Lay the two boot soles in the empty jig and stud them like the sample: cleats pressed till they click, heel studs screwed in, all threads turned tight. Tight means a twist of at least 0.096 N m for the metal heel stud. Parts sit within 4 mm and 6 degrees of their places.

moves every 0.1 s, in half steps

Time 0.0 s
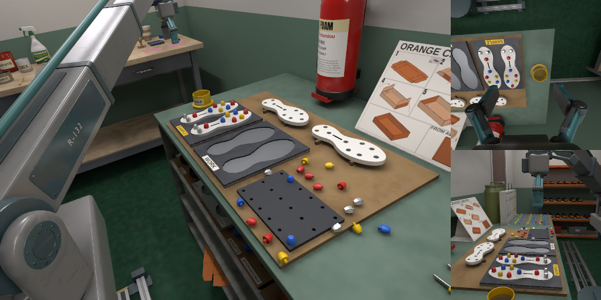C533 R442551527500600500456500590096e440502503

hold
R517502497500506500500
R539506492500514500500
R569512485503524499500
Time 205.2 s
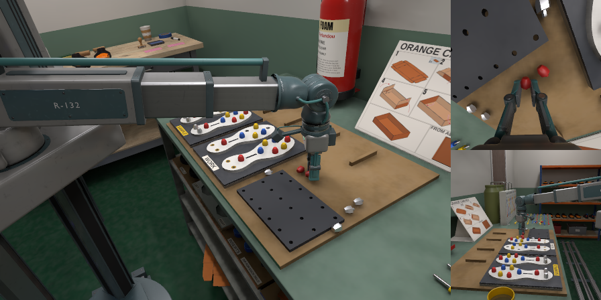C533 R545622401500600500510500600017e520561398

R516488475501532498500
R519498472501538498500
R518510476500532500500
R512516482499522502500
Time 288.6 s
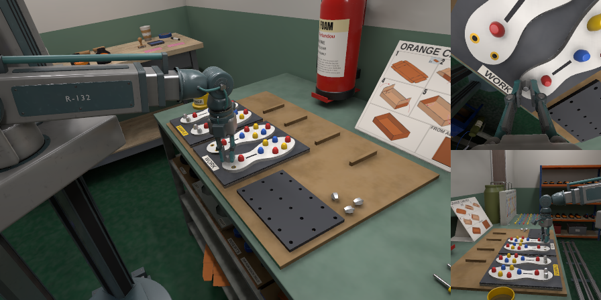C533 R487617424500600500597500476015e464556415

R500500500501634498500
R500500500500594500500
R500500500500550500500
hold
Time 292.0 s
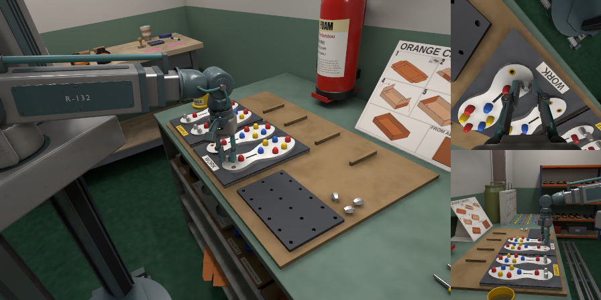C533 R487617424500600500402500519024e464556414

R500500500501364498500
R500500500501364498500
R500500500501364498500
R500500500498364499500
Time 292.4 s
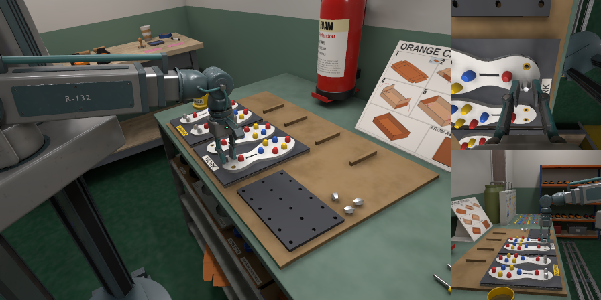C533 R487617424500600501419501442024e464556414

R500500500498364499500
R500500500500388500500
R500500500500432500500
R500500500500470500500
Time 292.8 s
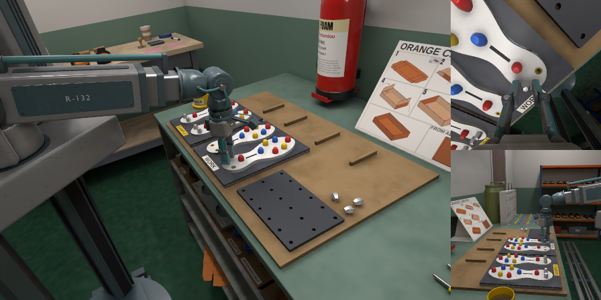C533 R487617424500600500464500407024e464556414

hold
hold
hold
R500500500500500500477
hold
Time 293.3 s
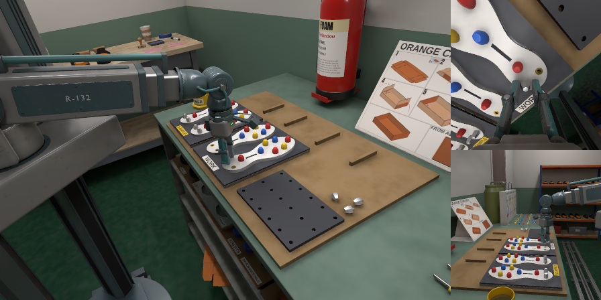C533 R487617424500600500466500406021e464556414

hold
hold
hold
hold
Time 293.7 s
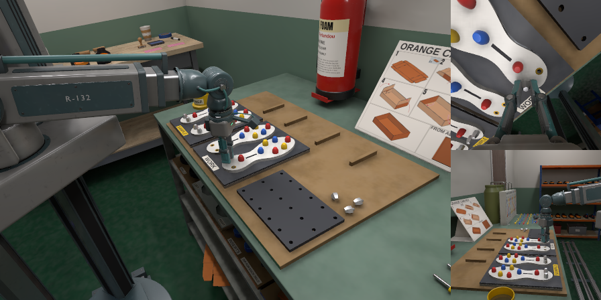C533 R487617424500600500467500406015e464556414

R500500500500510500500
R500500500500526500500
R500502500500556500500
R500502500500592500500
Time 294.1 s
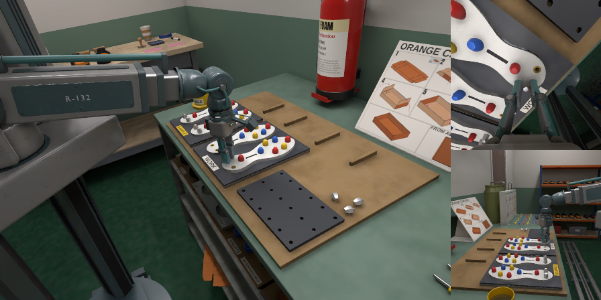C533 R487617424500600500448500415015e464556414

R500502500500620500500
R500502500500634500500
R500502500500640500500
R500502500500640500500
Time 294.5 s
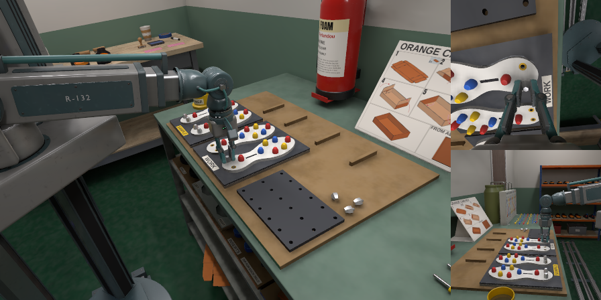C533 R487617424500600500403500476015e464556415

R500500500500642500500
R500500500502642501500
R502500501502642501500
R502500501500640500500
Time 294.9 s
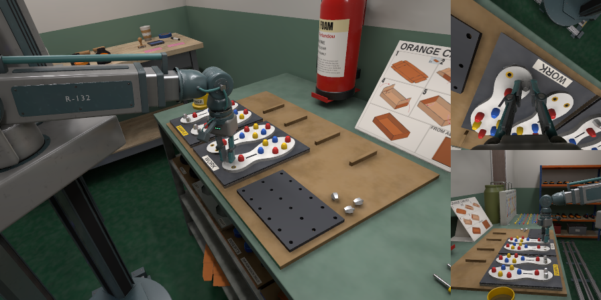C533 R487617424500600500417500556015e464556414

R502500501500640500500
R500500500500640500500
R500500500500642500500
R500500500500642500500
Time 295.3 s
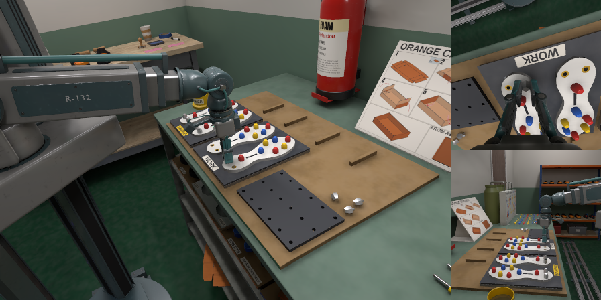C533 R487617424500600500486500599015e464556415

R500500500500642500500
R500500500500642500500
R500500500500642500500
R500500500500640500500
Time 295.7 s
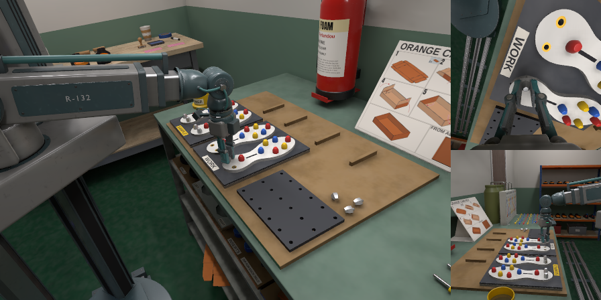C533 R487617424500600500564500577015e464556415

R500500500500640500500
R498500499500640500500
R498500499500642500500
R498500499500642500500
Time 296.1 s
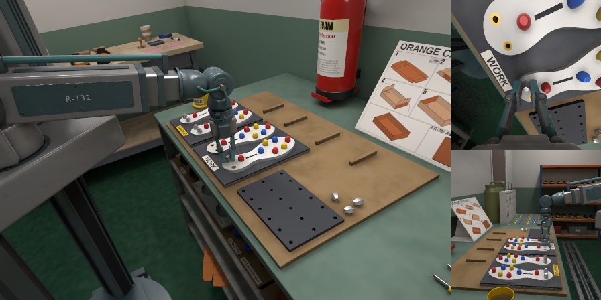C533 R487617424500600500600500504015e464556415

R500500500500642500500
R500500500500642500500
R500500500500616500500
R500500500500572500500
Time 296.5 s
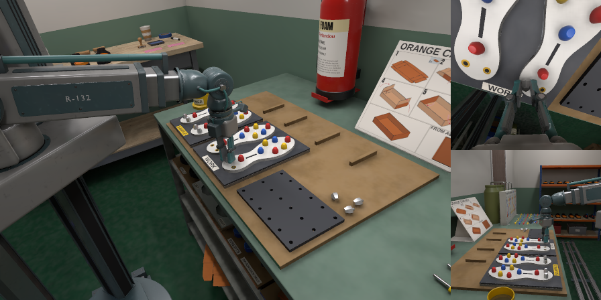C533 R487617424500600500579500438015e464556415

hold
hold
hold
hold
R500500500500500500510
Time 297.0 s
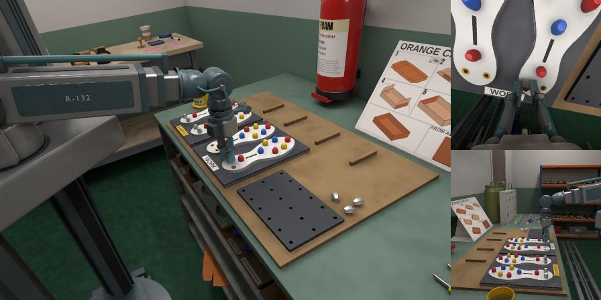C533 R487617424500600500569500428015e464556415

R500500500500500500508
hold
hold
R500500500500492500500
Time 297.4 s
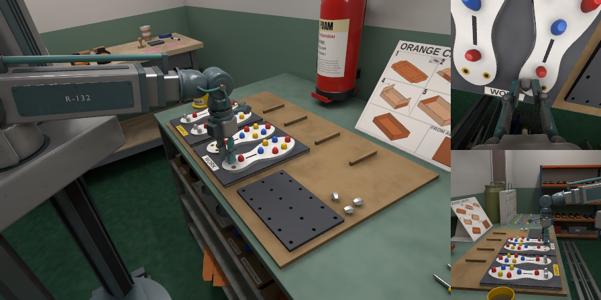C533 R487617424500600500570500428024e464556415

R500500500500454500500
R500500500500412500500
R500500500500382500500
R500500500500370500500
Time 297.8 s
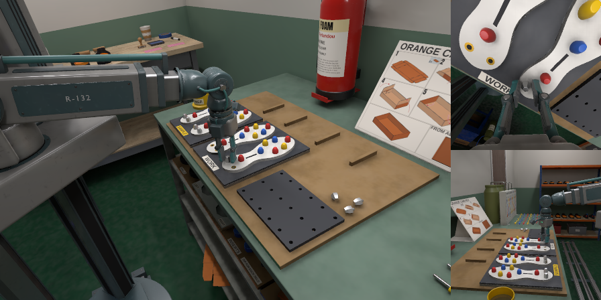C533 R487617424500600500596500471024e464556415

R500500500500366500500
R500500500500364500500
R500500500500364500500
R500500500500364500500
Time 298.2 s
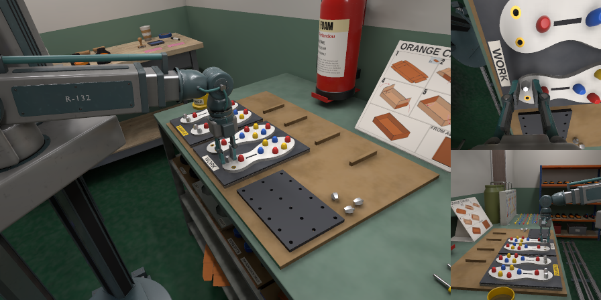C533 R487617424500600500588500548024e464556415

R500500500500364500500
R500500500500364500500
R500500500500364500500
R500500500500364500500
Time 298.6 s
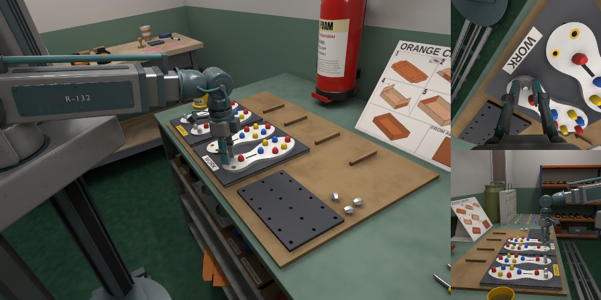C533 R487617424500600500526500597024e464556415

R500500500500364500500
R500500500500364500500
R500500500500364500500
R500500500500364500500
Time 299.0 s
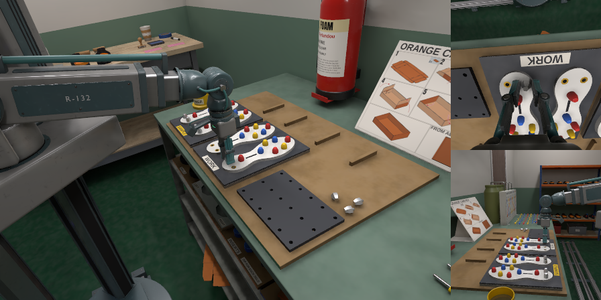C533 R487617424500600500448500585024e464556414

R500500500500364500500
R500500500500364500500
R500500500500364500500
R500500500500364500500
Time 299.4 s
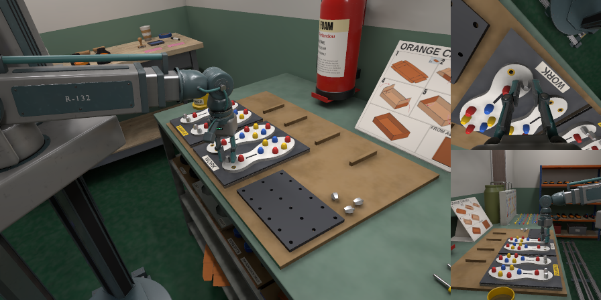C533 R487617424500600500402500522024e464556414

R500500500500364500500
R500500500501364498500
R500500500501364498500
R500500500501364498500
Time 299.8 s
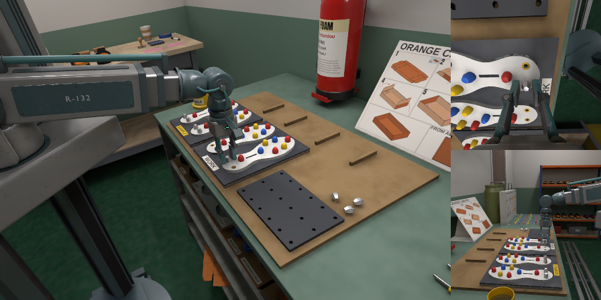C533 R487617424500600501417500444024e464556414

R500500500498364499500
R500500500498372499500
R500500500500410500500
R500500500500452500500
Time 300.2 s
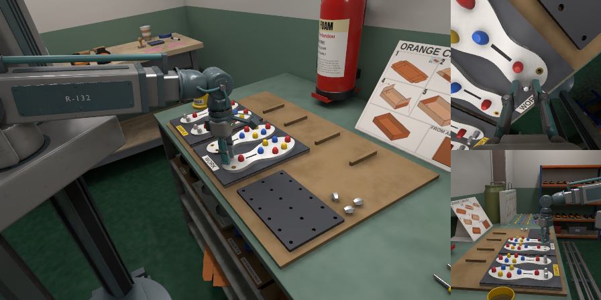C533 R487617424500600500469500405024e464556415

hold
hold
hold
R500500500500500500477
hold
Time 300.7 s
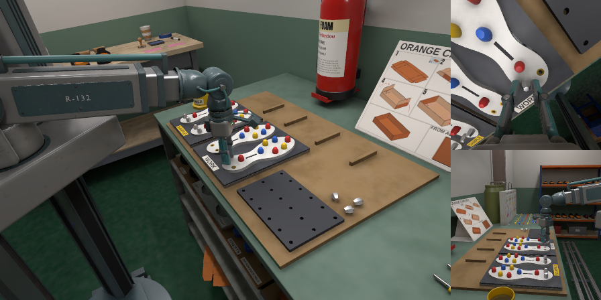C533 R487617424500600500473500404023e464556414

hold
hold
hold
hold
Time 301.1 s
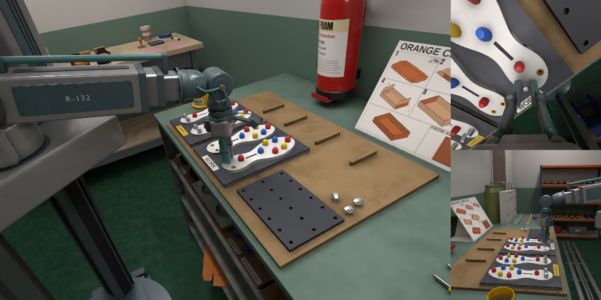C533 R487617424500600500473500404015e464556414

R500500500500504500500
R500500500500518500500
R500500500500538500500
R500502500500572500500
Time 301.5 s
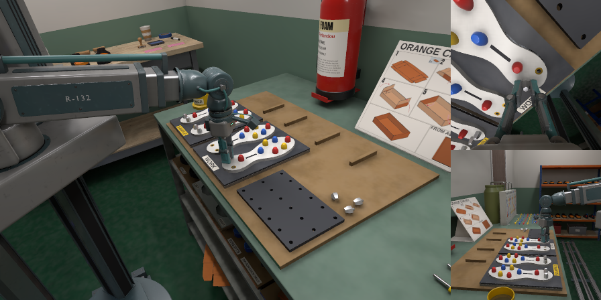C533 R487617424500600500460500408015e464556415

R500502500500602500500
R500502500500624500500
R500502500500632500500
R500500500500634500500
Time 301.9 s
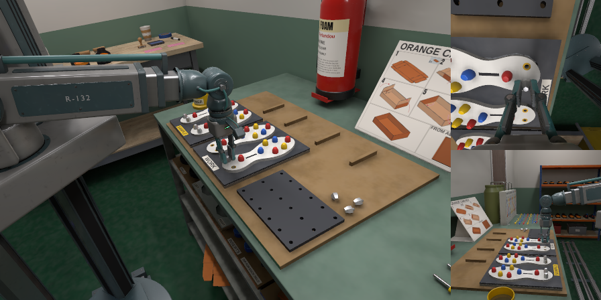C533 R487617424500600500414500448015e464556415

R500500500502636501500
R500500500502636501500
R500500500500636500500
R500500500500636500500
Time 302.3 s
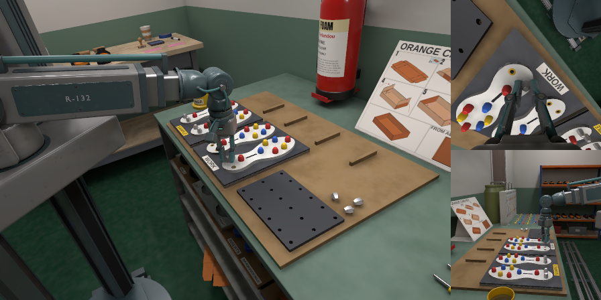C533 R487617424500600500406500535015e464556414

R502500501500636500500
R502500501500636500500
R500500500500634500500
R500500500500634500500
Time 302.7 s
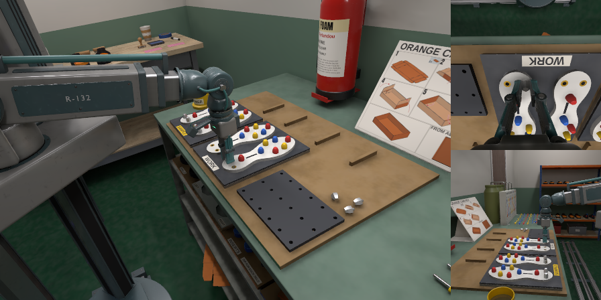C533 R487618424500600500460500592015e464556415

R500500500500636500500
R500500500500636500500
R500500500500636500500
R500500500500636500500
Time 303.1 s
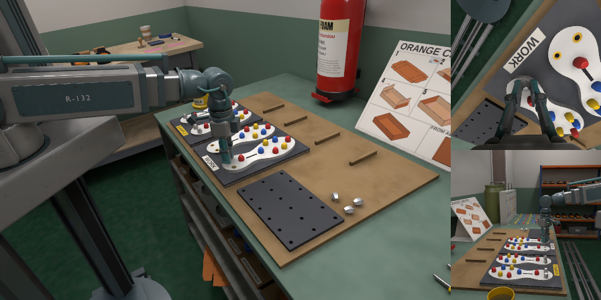C533 R487618424500600500529500596015e464556415

R500500500500636500500
R500500500500636500500
R500500500500634500500
R500500500500634500500
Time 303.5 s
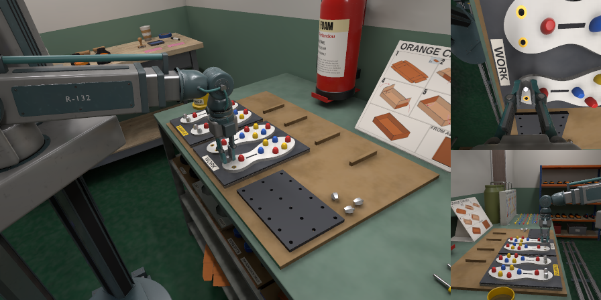C533 R487618424500600500593500537015e464556415

R500500500500636500500
R498500499500636500500
R500500500500630500500
R501500498500592500500
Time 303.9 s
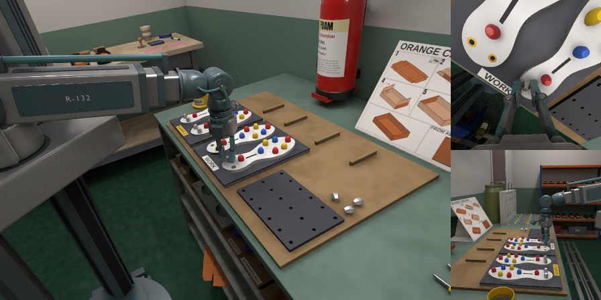C533 R487618424500600500593500462018e464556415

R500500500500552500500
hold
hold
hold
hold
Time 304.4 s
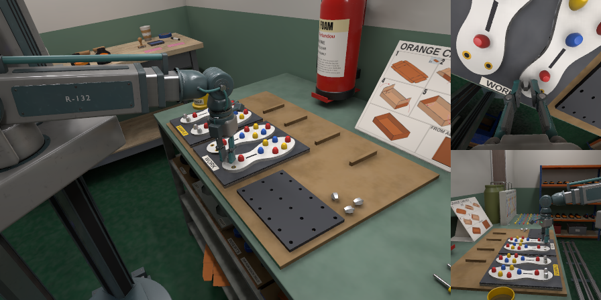C533 R487618424500600500586500450018e464556415

R500500500500502500510
R500500500500502500506
hold
hold
